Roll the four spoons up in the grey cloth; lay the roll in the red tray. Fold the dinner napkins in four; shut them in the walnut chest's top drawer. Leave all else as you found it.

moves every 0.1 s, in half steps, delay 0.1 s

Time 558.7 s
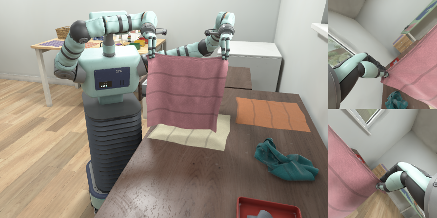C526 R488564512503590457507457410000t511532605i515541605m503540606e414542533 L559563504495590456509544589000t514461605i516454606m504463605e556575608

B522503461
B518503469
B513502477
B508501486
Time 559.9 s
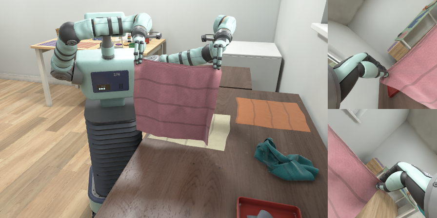C526 R478564494497590457495457410000t511532605i515541605m503540605e406542524 L548563477490590457520544587000t514461605i516454606m504463605e558575577

hold
R496496503500500500500 L496496503
hold
hold
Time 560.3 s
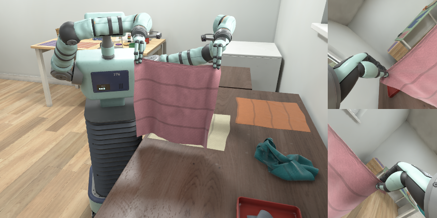C526 R478563495497590457496457410000t511532605i515541605m503540605e406542524 L547563478490590457520544587000t514461605i516454606m504463605e558575577

L500498500500500500500
hold
hold
hold
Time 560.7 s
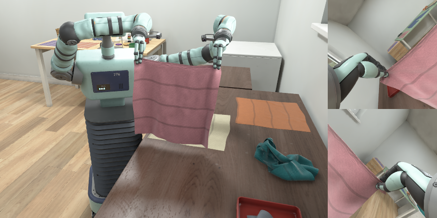C526 R478563494497590457495457410000t511532605i515541605m503540605e406542524 L548563478490590457520544587000t514461605i516454606m504463605e558575577

hold
hold
hold
hold
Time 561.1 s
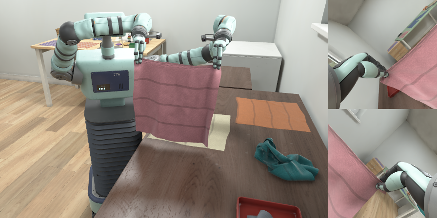C526 R478563494497590457495457410000t511532605i515541605m503540605e406542524 L548563478490590457520544587000t514461605i516454606m504463605e558575577

hold
hold
hold
hold
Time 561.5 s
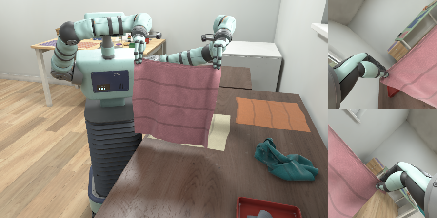C526 R478563494497590457495457410000t511532605i515541605m503540605e406542524 L548563478490590457520544587000t514461605i516454606m504463605e558575577

hold
hold
hold
hold
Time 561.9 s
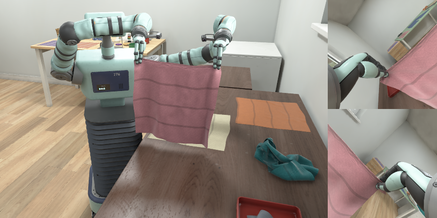C526 R478563494497590457495457410000t511532605i515541605m503540605e406542524 L548563478490590457520544587000t514461605i516454606m504463605e558575577

hold
hold
hold
hold
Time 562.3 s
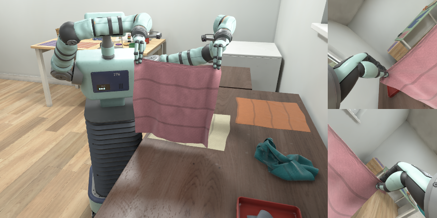C526 R478563494497590457495457410000t511532605i515541605m503540605e406542524 L548563478490590457520544587000t514461605i516454606m504463605e558575577

hold
hold
hold
hold
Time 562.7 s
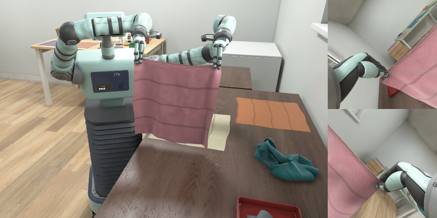C526 R478563494497590457495457410000t511532605i515541605m503540605e406542524 L548563478490590457520544587000t514461605i516454606m504463605e558575577

hold
R495502502 L496500503
R494506503 L494504503
R490510506498502499500 L492510502500502500500
R486514509498504499500 L490516502
R485520508 L488520501501502498500
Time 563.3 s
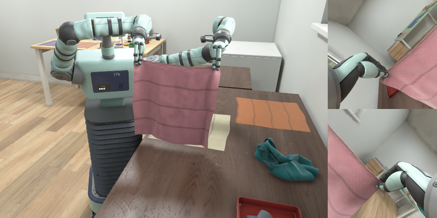C526 R477565495497590456495456410000t511532605i515541605m503540605e405542524 L547565478489590457521544587000t514461605i516454606m504463605e558576578

R484522505500502500500 L488524498501502498500
R486520497 L487522491500502500500
R488516489500502500500 L488518484500502500500
R487514482 L491514479
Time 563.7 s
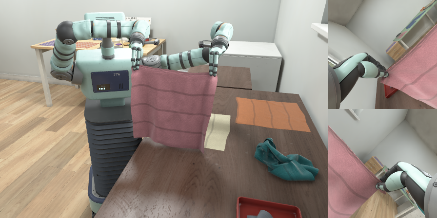C526 R475570495497590456493456411000t511532605i515541605m503540605e404542523 L544570477489590458522544587000t514461605i516454606m504463605e559577579

R488512476 L491514475
R487512473 L490512472
R487512473 L490512472
R489514474e493528471 L492514473
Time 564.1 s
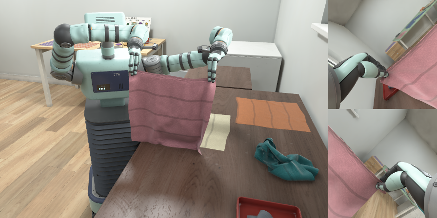C526 R473574490496590456493456411000t511532605i515541605m503540605e402544519 L543574471488590458523544587000t514461605i516454606m504463605e558579574

R490516476e494530472 L493516476
R490516476 L493518476
R490518476 L491518475
R490520476 L493518476
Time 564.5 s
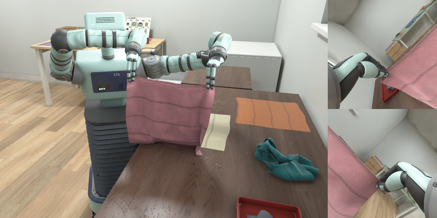C526 R471578484496590456493456411000t511532605i515541605m503540605e400549514 L541578465488590458523544587000t514461605i516454606m504463605e557581569

R489518478 L492520477
R490518476 L492520477
R490518476 L492520477
R491516479 L494516481
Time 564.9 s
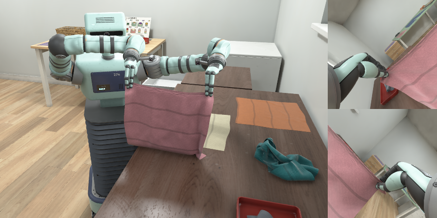C526 R470583478496590456493456411000t511532605i515541605m503540605e398553511 L539583460488590458523544587000t514461605i516454606m504463605e556583565

R492514485 L495512484
R492508489 L495508488
R494504494 L497504494
hold
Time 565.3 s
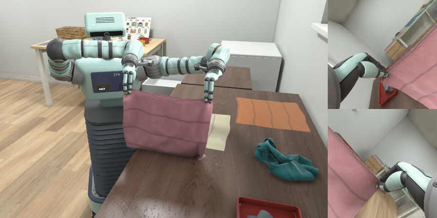C526 R469587474496590456493456411000t511532605i515541605m503540605e397556508 L538587456488590458523544587000t514461605i516454606m504463605e555585562

L497496501
hold
L499496502
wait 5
R495498497 L498498499
